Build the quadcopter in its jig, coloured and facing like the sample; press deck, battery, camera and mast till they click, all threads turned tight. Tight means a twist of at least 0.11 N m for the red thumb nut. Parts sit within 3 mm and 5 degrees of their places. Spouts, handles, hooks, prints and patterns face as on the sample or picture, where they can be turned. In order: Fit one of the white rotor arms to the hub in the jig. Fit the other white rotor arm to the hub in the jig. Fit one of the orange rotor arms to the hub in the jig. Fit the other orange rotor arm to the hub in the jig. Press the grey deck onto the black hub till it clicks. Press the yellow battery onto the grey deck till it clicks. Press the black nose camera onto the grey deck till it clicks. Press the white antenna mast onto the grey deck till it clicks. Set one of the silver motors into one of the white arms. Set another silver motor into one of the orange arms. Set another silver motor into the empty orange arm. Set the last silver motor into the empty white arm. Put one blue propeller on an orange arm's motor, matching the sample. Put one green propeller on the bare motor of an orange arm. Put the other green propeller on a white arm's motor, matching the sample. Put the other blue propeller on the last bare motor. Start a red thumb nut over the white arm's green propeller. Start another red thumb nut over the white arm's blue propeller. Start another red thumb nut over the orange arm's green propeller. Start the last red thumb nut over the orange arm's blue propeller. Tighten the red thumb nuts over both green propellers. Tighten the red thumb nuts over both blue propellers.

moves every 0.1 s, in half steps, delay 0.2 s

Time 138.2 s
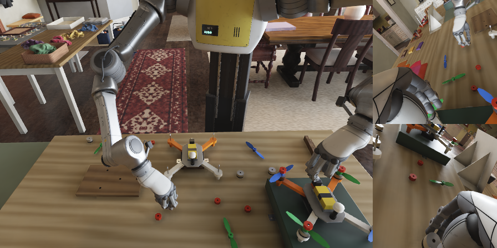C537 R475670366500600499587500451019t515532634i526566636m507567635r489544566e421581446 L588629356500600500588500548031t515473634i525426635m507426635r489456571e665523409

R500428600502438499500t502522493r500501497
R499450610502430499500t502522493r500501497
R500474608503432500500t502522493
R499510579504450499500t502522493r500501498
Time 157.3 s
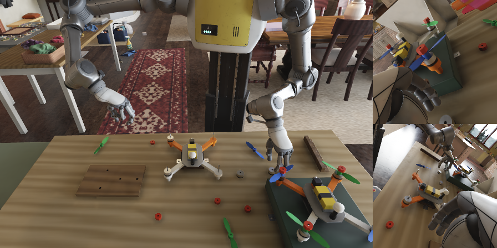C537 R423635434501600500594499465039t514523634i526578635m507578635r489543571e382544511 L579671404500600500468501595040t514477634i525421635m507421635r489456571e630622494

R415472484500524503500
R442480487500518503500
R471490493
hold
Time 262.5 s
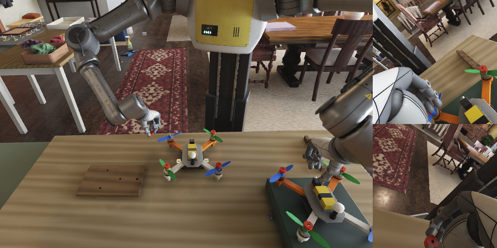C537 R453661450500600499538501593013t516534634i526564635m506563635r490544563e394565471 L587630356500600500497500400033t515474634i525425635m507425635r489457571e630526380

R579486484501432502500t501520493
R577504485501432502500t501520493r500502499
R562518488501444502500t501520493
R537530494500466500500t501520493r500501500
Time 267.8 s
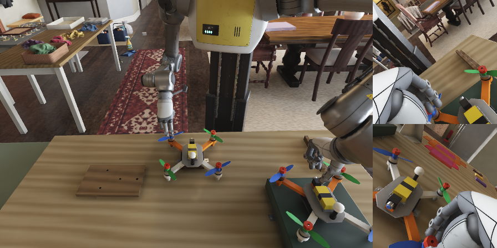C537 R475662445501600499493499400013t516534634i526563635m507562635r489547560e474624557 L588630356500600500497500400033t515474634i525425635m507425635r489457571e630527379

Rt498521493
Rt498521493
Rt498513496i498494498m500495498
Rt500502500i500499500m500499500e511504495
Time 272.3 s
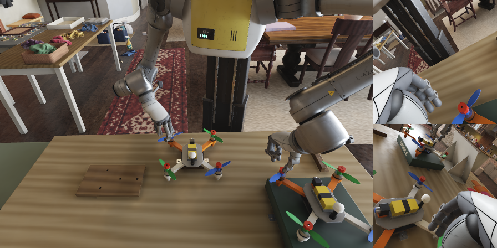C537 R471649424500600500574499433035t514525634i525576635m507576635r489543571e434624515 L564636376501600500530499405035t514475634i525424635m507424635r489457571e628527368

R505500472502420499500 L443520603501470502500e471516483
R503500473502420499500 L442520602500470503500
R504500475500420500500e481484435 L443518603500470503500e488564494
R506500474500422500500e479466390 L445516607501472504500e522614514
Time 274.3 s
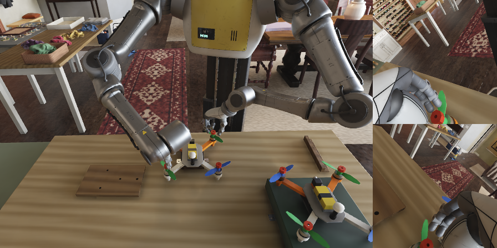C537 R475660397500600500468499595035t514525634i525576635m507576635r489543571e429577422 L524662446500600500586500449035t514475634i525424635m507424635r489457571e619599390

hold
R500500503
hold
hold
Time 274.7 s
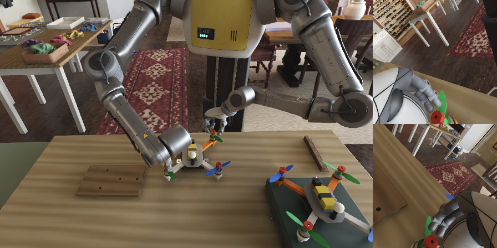C537 R475662397500600500469500595035t514525634i525576635m507576635r489543571e429578422 L524662446500600500586500449035t514475634i525424635m507424635r489457571e619599390

R500498500500496500500t500501500m500499500 L497500502500504500500t500499500i500501500m500501500
R500498497500492500500t501504500i500496500m500496500 L497500502500506500500t501496500i500505500m500505500
Rt501508500i500492500m500492500 L498498501500504500500t501493500i500508500m500508500
Rt502510500i500490500m500490500 Lt502490500i500507500
Rt500503500i500496500m500495500 Lt500497500i500505500m500505500
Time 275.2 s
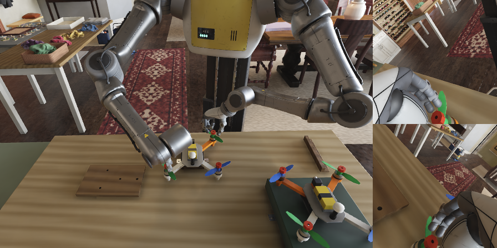C537 R475662396500600500465500594030t515528634i525574635m507574635r489543571e430577421 L523662446500600500585500447030t515473634i525427635m507426635r489457571e617598388

R500498503500504500500t500502500i500496500m500496500 L500498503500504500500t500498500i500504500m500504500
R500498503500520500500t500502499i500499499m500498499 L500500503500518500500i500501500m500501500
R500500503500542500500t500508498i500496499m500496498r500501497 L500500503500536500500t500493499i500503499m500503499r500500499
R497500502500568500500t501508498r500500497 L497500502500560500500t501487496i499505498m499505497r500500497
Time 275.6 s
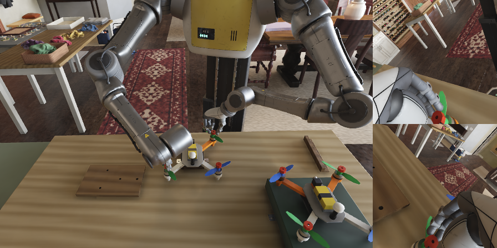C537 R475662396500600500468500595018t516533634i525567635m507567636r489543571e429578422 L523662446500600500583500444018t516467634i525434636m507433636r489457571e615596386

R497500502498588501500t500509497r500500497 L497500502500580500500t501489496
R498500504497602500500t500510497i499496498m499495498r500500497 L497498502500594497500t500489496i499505498m500506497r500500497
R496498505499610498500t500511497i499494498m499494498r500500497 L498498504500600497500t500488496i499507498m500507497r500500497
R496498505499610498500t501513496i498493498m499493497r500501497 L500498503500598497500t501485496m500508497r500500497
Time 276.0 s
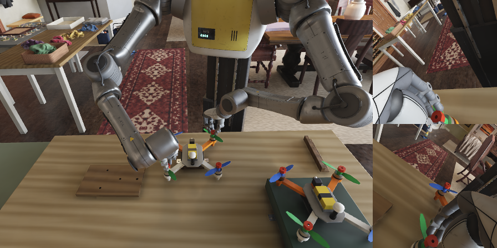C537 R475663396499600500522500598015t516535633i526566635m507566635r489543568e422583431 L523662446499600500547500412014t516464633i525435635m506433635r489457568e586576366

R497498507499606498500t501516495i498492498m500492497r500501497 L499498498498594497500t501483495i499508498m500509497r500500497e230336540
R499498506497604500500t501517494i498491497r500501497 L500500497496590498500t501483494i499508497r500499497e304398562
R501498504497602500500t501518494i499490497m500491497r500501497 L504500502499590498500t501483494i498510496m500510496r500499497e403480546
R504500502497602500500t501518494 L507498503500594497500t500484495r500499497e470542526
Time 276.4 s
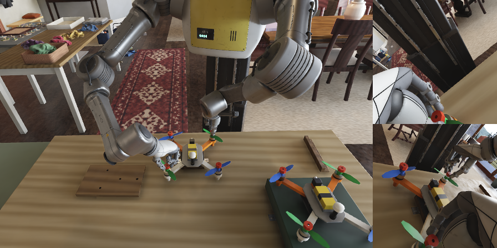C537 R474663396499600501586500552014t516536633i525566635m506565634r489544564e409589448 L522662445499600499477499403013t516463633i526434635m507433635r489457565e536547369

R506500498497608500500t501518494r500501498 L507498503500598497500t500483494i498509497m499510496r500499498e496580522
R506500501499612498500t501518494r500501498e467510585 L503500500499600498500t501482494r500499498e486578532
R505500507498612497500t501518494r500501499e493540595 L500500503499602498500t501482494r500499499e459554546
R503498505496600498500t501518494e529578604 L499500506497592500500t500482494r500498499e451534549
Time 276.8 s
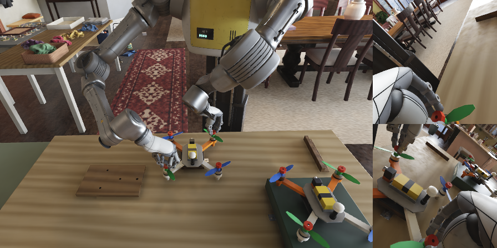C537 R474663396499600501597502475013t516536633i526565635m507565635r489546561e400591466 L523662446499600501420500440013t516464633i525435634m507434635r489455561e532560375

R504498502497582500500t501518494i498492497e561598597 L499500506497574500500t500482494e466532539
R503500500498556501500t501518494e560578568 L502500503497550500500t500482494e489530522
Rt500518494 Lt500482494
R504500499500506503500t500518494 Lt500482494
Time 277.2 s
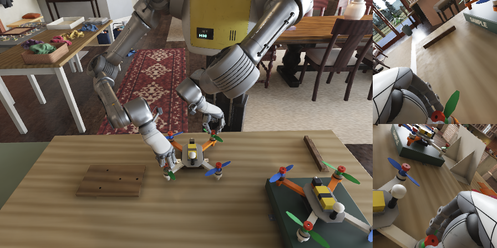C537 R474663397501600501560500420013t516535633i526565635m507565635r489546560e409607485 L522662446500600500400500497013t516464633i525435635m506435635r489453560e525566383

Rt500518494 Lt500485495i499507498m500507497
R501498502498500501500t500518494 Lt499489497i499506499m500506498
Rt500518494 L501498502t499489497
Rt500518494 Lt499488496i499506498
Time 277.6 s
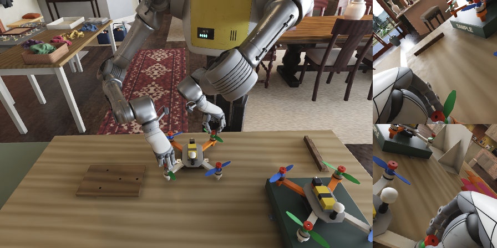C537 R475663397500600501555500416013t516535633i525565635m507564635r489546560e410608486 L523663446500600500400500502013t516464633i525435635m506434635r489453560e525567383

Rt500518494 Lt499487496
Rt500513496i499494498m500494497 L503500500t499492498i499504499m500504499
Rt500504499i500498499m500498499e508508504 Lt500498500i500501500m500501500
Rt500499500i500501500m500501500e515514507 Lt500501500i500499500m500499500
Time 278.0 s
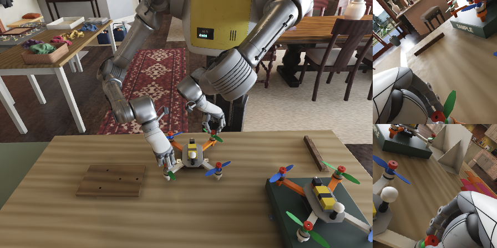C537 R474663397500600500555500417013t516535633i525565635m506564635r489546560e410608487 L523662446500600500400500502014t516465634i525435635m506434635r489453560e525567383

Re515514507
Rt500499500i500501500m500501500e513512505 Lt500501500i500499500m500499500
R503500500500498500500i500501500m500501500e513512505 Li500499500m500499500
R503500500500494500500t500497500i500503500m500503500e515512504 L503500500500496500500t499503500i500496500m500496500
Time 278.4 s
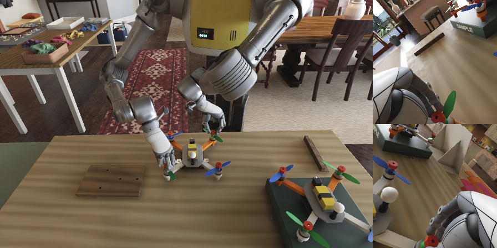C537 R474663397500600500555500417017t516533634i526567635m506566635r489546560e413611489 L523662446500600500400500502017t516467634i526434635m506433635r489453560e525567383

R501500502500480500500t499493500i500507500m500509500r500499504e505504494 L503500500500478500500t499506500i500492500m500492500r500502504
R501498502500460500500t499494500m500510500r500499506 L503500500500458500500r500501505
R503498500500436500500t499497500m500506500r500499506 L503498500500434500500m500497500r500501506
R503498500500416500500m500501500r500499506 L502498499501414502500i500499500r500501506
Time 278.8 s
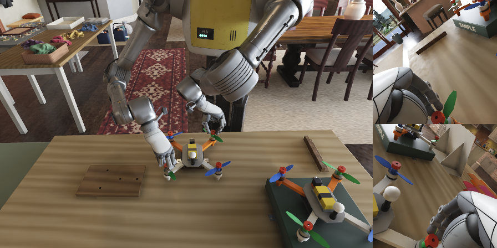C537 R474663397500600500564500423027t515529634i526572635m507572635r489546562e414612487 L523663446500600500400500491027t515471634i526428635m506427635r489454562e529568380

R502498499500402500500m500498500r500499505 L503500498501400502500
R502498499500396500500r500499504 L504500499501394502500r500502504
R503496500500392500500 L504498502501390502500
R503496500501392502500 L504498502501390502500
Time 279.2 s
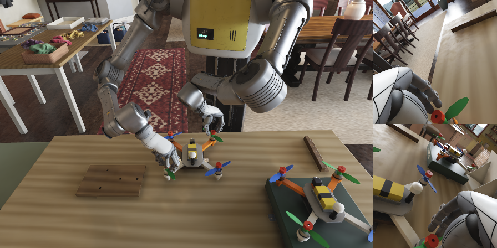C537 R474663397500600499597500477031t515527634i526574635m507575635r489544570e410604471 L522663445500600499427500432031t515473634i526426635m506426635r489455569e552573370

R503496500501394502500 L504500502501390502500r500500501
R503496500503394500500 L505500504501392502500
R503498500504392502500 L505498504500392503500e686584560
R503498500502392503500 L505498504500396503500
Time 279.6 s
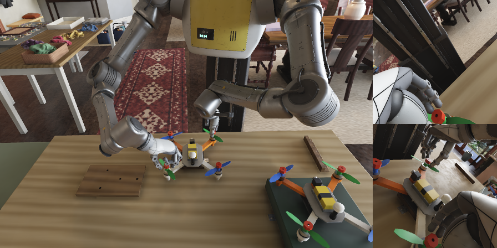C537 R474663396501600499585500553031t515527634i526574635m507574635r489544571e416597450 L522663445501600500500500400031t515473634i526426635m506426635r489457571e585583369

R502496503500394503500 L505500504500412503500
R502496503500394503500e545452422 L502500503500436503500
R498498501501394502500e541438420 L500498503497466502500
R497498500502398503500e540426421
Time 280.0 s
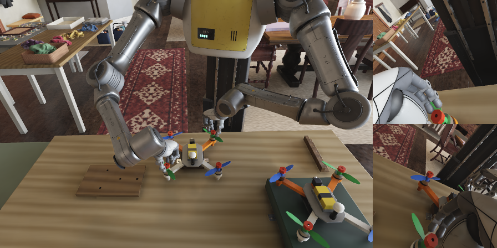C537 R475663397501600499521501598031t515527634i526574635m507574635r489544571e425588432 L523662446501600501564500423031t515473634i526426635m506426635r489457571e615599388

R496500501501416504500 L497500502
R497498502501438502500
R501498504500466500500
hold
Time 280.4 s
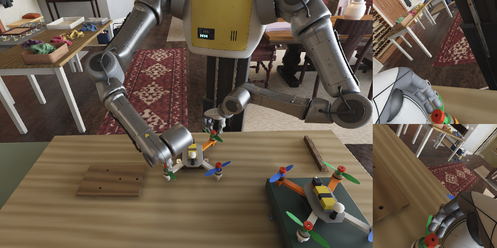C537 R475663396500600500454500589031t515527634i526574635m507574635r489544571e431577421 L523663445500600500571500430031t515473634i526426635m506426635r489457571e617601391

hold
R498498501
hold
Rt500499500i500501500
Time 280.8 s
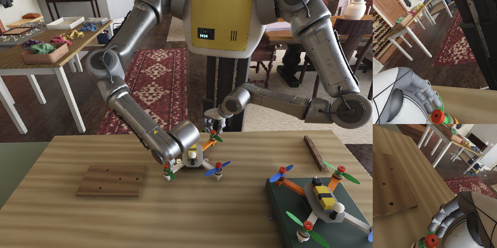C537 R475663396500600500446500584031t515527634i526574635m507574635r489544571e431577420 L523662446500600499571500430031t515473634i526426635m506426635r489457571e617601391

Rt500502500i500498500m500497500 L500498503500496500500t501497500i500503500m501504500
R499498506t501506501i500494501m500496501 L499498506500492500500t501496500i500504500m501505500
Rt501509501i500491501m500496501 L497500507500492500500t501496500i500504500m500505500
Rt501504500i500496500m500495500 Lt501496500i500505500m500505500
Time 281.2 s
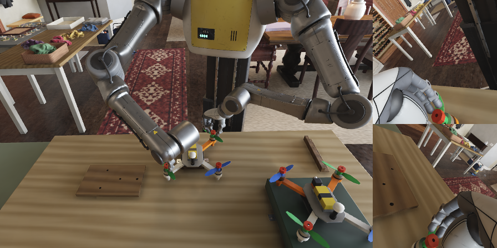C537 R475663396500600500446500584029t515528634i526573635m506572635r489544571e431577420 L523662446500600500572500431028t515471634i526427635m507428635r489457571e618602392

Rt501504500i500496500m500495500 Li500504500m500504500
Rt500505499i499496499m500497499 Lt500497500i500504500m500503500
R498500501500512500500t501510497i499494498m500496498r500500497 L501498502500512500500t501497500
R498500501500530500500t501510497 L501498502500532500500t500495499m500503499r500500499
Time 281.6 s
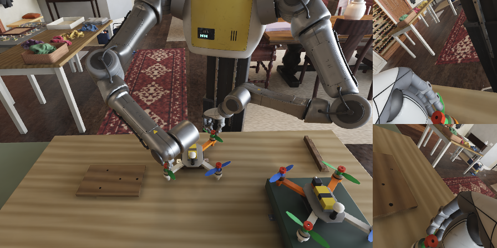C537 R475663397500600500446500584017t516534635i526567636m506567636r489544571e431577420 L523663446500600500574500433018t516467634i526433635m507433635r489457571e619603393

R498500501500552500500t501509497r500500497 L498500501500556500500t501491497i499504498m500505497r500500497
R498498501500576500500t500510497i499494498m500496498r500500497 L497500502500580500500t501487496i499506498m499507497
R498498504500592500500t501513496i499492498m500495498r500500497 L497498502500596500500t501486496i499506498m499508497r500500497e337402397
R498500504499600498500t501516494i498491497m500493497r500500497 L498498501500606497500t501484495i499507498m499508497r500500497e316400422
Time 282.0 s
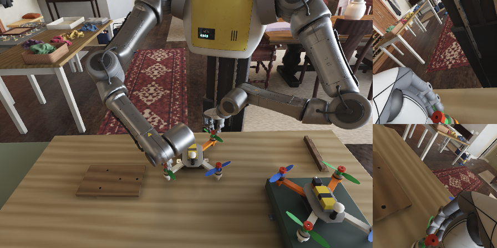C537 R475663396500600500473500596015t516536634i526566635m507566635r489544568e428580424 L523663446499600499550500413015t516465634i525435635m507434635r489456570e602592377

R498498504499606498500t501519494i498489497m500492497r500501497 L498498501500612497500t501482494i498508497m500509496r500500497
R498498504497606500500t501518494i498490497r500501497 L500498503500612497500t501483494r500500497
R501498504498606501500t501518494i498489497r500501497 L500498503500612497500t501482494i498510497m500510496r500499497
R502498503499606498500t501517494r500501497 L501498502499612498500t501482494r500499497
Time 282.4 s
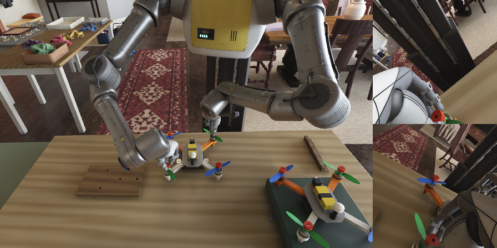C537 R475663396499600501547500588013t516537634i526566635m507566635r489544564e418587437 L523663446499600500474499403013t516464633i525435635m506435635r489456566e564574367

R501498502499608498500t501516495i498491497m499494498 L502498503499612498500t501482494r500499497
R502500503497608500500t501514495r500501499 L502498503499612498500t501482494
R502500503497606500500t500513496i499492497m500495498 L501498502499598498500t500482494i499509497r500499498
R502500503497606500500t500512496m500496498 L503498500499578498500t500483494e432494545
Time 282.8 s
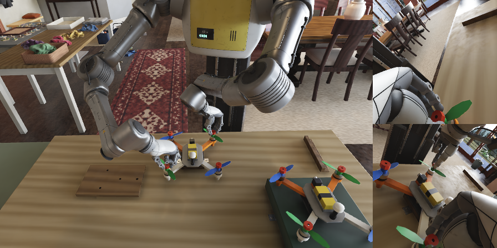C537 R474663396499600502596501528013t516536634i526566636m506566635r489546561e407592456 L523663446499600501411499454013t516464634i525435635m506435635r489455562e534567376

R504500502497606500500t500512496i499493498 L503498500499550498500t500484494i499508497m500509496r500498499e468506527
R508498501497604500500t500512496e497534583 L504500499498522501500t500484495
R507498500497592500500t500514496i498493498e535576595 Lt500484495
R506498501496576501500t500515495i498492497m500495498e563596593 Lt500484495
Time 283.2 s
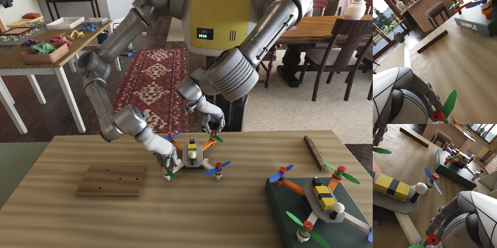C537 R474663397499600502592501460013t516536634i526565635m506566634r489546561e401592468 L522662446500600501400500500013t516464633i526435635m506435635r489454561e526567383

R501498502497548502500t500515495e556572563 L501498502t500483495
R500498500498522501500t500515495i498491497 Lt500483495i498507498
Rt500515495m500494498 Lt500483495
Rt500516495 Lt500484495m500508497
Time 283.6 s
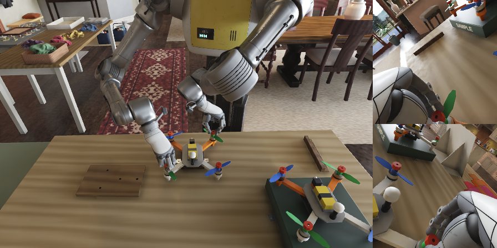C537 R475663397501600501555500417013t516536634i526566635m506566634r489546561e411609487 L523663446499600500400499502013t516465634i526436635m507435635r489453560e525567383

R503498500500498503500t500516495i498490497 Lt499485495
Rt500516495 Lt499486496i499507498m500508497
Rt500515495 Lt499487496i499506498m499507497
Rt500515495i498491497 L506498501t499488496
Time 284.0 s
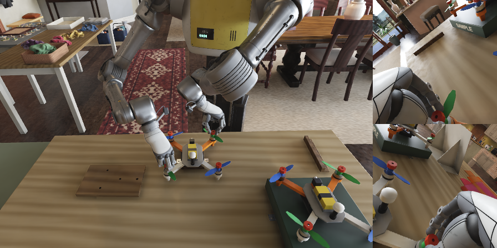C537 R475663396500600501555500416013t516537634i526566635m506566635r489546561e411609487 L523663446499600500400499502014t516465634i525435635m507435635r489453560e525567383

Rt500514496m500495498 Lt499489496i499505498
Rt499513496i499491497 Lt498489497m500506498
Rt499513496 Lt498491497i499504499m500505498
Rt499513496i499492497 Lt498490497
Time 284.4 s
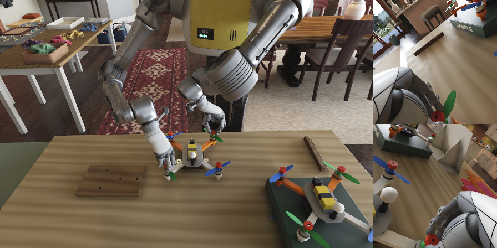C537 R475663396500600501555500417014t516536634i526566635m506566635r489546561e411609487 L523663446499600500400499502014t516465634i526435635m506435635r489453560e525567383

Rt499512497i498493498m500496499 Lt498490497
Rt500506498i499497499m500498499 Lt499495499i500502499m500503499
Rt500500499i500500501m500500499e509508506 Lt500501500i500500499m500501500
R504500502t500499500i500501500m500501500e516514508 Lm500499500
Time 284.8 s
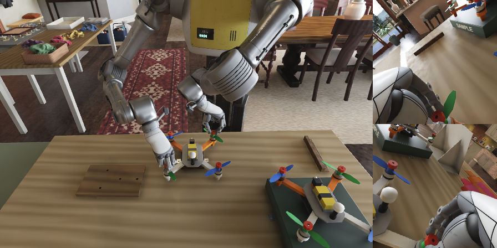C537 R475663396500600501555501417014t516536634i526566635m506566635r489546561e411609487 L523663446499600500400499502014t516465634i526435635m506435635r489453560e526567383

Re516514508 Li500499500
Rt500499500i500501499m500501500e515514507 Lt500500499m500498500
R501498502500498500500t500499500i500502500m500502500e515514507 L503500500500498500500t500501500i500498501m500498500
R501498502500486500500t499495500i500506500m500506500r500500501e511510502 L503500500500486500500t499505500i500494500m500494500r500501501
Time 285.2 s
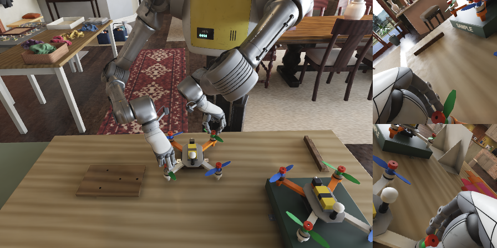C537 R475663396500600500555500417017t516534634i526567635m506567635r489546561e414612489 L523663446499600500400499502018t516467634i526434635m506433635r489453560e526567383

R503498500500470500500t499494500i500508500m500509500r500498505 L501498502500470500500t499506500i500492500m500492500r500502505
R504500499500446500500m500506500r500499506 L503498500500446500500t499504500i500494500m500494500r500503507
R503498498500424500500i500502500m500502500r500499506 L502500499500422500500r500503507
R502498499500408500500r500499506 L500500497502404499500r500501506
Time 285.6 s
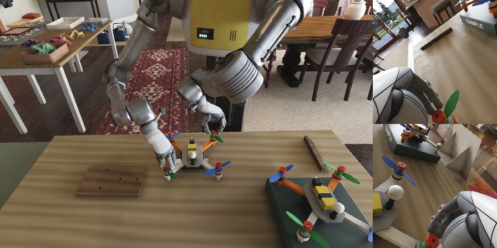C537 R475663397500600501573500431030t515528634i526575635m506575635r489545565e413611485 L523662446500600500402500479030t515472634i526426635m506426635r489455565e532568379

R502498499500398500500 L503500498503394500500
R502498499502394499500 L506500501501392502500
R503496500502392499500 L507498503500390500500r500500501
R504496502502392499500r500500501 L504498502501390502500
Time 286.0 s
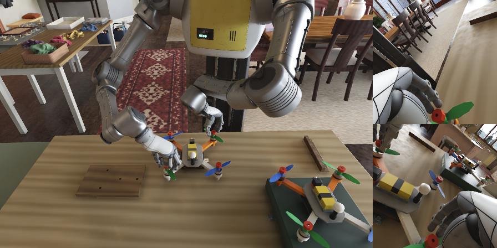C537 R474663396500600500600500498031t515528634i526575635m506575635r489544571e411604468 L523663445500600500443500418031t515473634i526426635m506425635r489456571e556573369

R503496500501392502500 L504500502501390502500
R503496500501392502500 L505500504501390502500e685576544
R503496500501390502500 L505498504500390503500
R502498503501390502500 L505498504500402503500
